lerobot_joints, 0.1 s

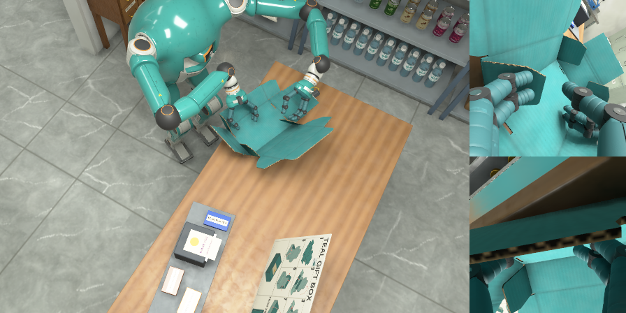R joints 114 46 -76 125 57 -96 22, 494 -27 22, 60 -1 -80, 12 99 9, 60, tips 0 -39 145, 12 38 146, -12 38 147. L joints 86 73 -53 94 134 -44 83, 598 105 91, 24 -87 -43, -56 -48 67, 33, tips 0 25 145, 12 -25 147, -12 -23 146. Torso joints 382. Base. Camera 1151 -694 1572, -32 31 -89, 63 78 4
{"right_j1.pos": 113.8, "right_j2.pos": 45.8, "right_j3.pos": -76.2, "right_j4.pos": 125.1, "right_j5.pos": 56.7, "right_j6.pos": -96.0, "right_j7.pos": 22.0, "right_grip.pos": 48, "right_thumb_x.pos": 0.0, "right_thumb_y.pos": -39.3, "right_thumb_z.pos": 145.3, "right_index_x.pos": 11.5, "right_index_y.pos": 37.8, "right_index_z.pos": 146.4, "right_middle_x.pos": -11.5, "right_middle_y.pos": 38.0, "right_middle_z.pos": 146.9, "left_j1.pos": 85.9, "left_j2.pos": 73.4, "left_j3.pos": -52.5, "left_j4.pos": 94.4, "left_j5.pos": 134.4, "left_j6.pos": -43.8, "left_j7.pos": 83.3, "left_grip.pos": 26, "left_thumb_x.pos": 0.0, "left_thumb_y.pos": 25.5, "left_thumb_z.pos": 145.2, "left_index_x.pos": 11.5, "left_index_y.pos": -25.1, "left_index_z.pos": 146.6, "left_middle_x.pos": -11.5, "left_middle_y.pos": -23.3, "left_middle_z.pos": 146.2, "t1.pos": 381.9, "forward.pos": 0.0, "left.pos": 0.0, "turn_left.pos": 0.0}

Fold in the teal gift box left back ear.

{"right_j1.pos": 113.0, "right_j2.pos": 45.7, "right_j3.pos": -76.9, "right_j4.pos": 124.6, "right_j5.pos": 56.2, "right_j6.pos": -95.0, "right_j7.pos": 21.9, "right_grip.pos": 47, "right_thumb_x.pos": 0.0, "right_thumb_y.pos": -37.7, "right_thumb_z.pos": 146.2, "right_index_x.pos": 11.5, "right_index_y.pos": 41.2, "right_index_z.pos": 147.9, "right_middle_x.pos": -11.5, "right_middle_y.pos": 37.5, "right_middle_z.pos": 146.9, "left_j1.pos": 86.7, "left_j2.pos": 70.3, "left_j3.pos": -54.0, "left_j4.pos": 93.3, "left_j5.pos": 132.4, "left_j6.pos": -42.7, "left_j7.pos": 84.4, "left_grip.pos": 26, "left_thumb_x.pos": 0.0, "left_thumb_y.pos": 25.7, "left_thumb_z.pos": 145.3, "left_index_x.pos": 11.5, "left_index_y.pos": -23.4, "left_index_z.pos": 146.6, "left_middle_x.pos": -11.5, "left_middle_y.pos": -24.6, "left_middle_z.pos": 146.2, "t1.pos": 381.3, "forward.pos": 0.0, "left.pos": -0.1, "turn_left.pos": 0.0}
